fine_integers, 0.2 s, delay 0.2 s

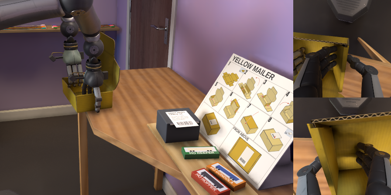R 480 -105 839, 0 3 -100, -12 99 3, 73, tips 0 -47 145, 23 46 147, 0 44 146, -23 46 147. L 424 80 868, 2 -11 -99, -14 98 -12, 23, tips 0 19 143, 23 -21 146, 0 -21 146, -23 -21 146. Base. Camera 258 -1339 1386, 31 87 -38, 95 -32 5
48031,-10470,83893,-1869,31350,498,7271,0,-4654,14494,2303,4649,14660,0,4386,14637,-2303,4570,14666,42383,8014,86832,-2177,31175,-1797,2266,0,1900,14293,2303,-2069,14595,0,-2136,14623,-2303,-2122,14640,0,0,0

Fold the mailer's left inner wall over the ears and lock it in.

48032,-10613,82999,-1769,31366,7,7075,0,-4653,14490,2303,4952,14758,0,4107,14672,-2303,4850,14672,42288,7840,86680,-2212,31411,-90,254,0,85,13608,2303,-1401,14487,0,-1453,14502,-2303,-1444,14523,4,-10,-5
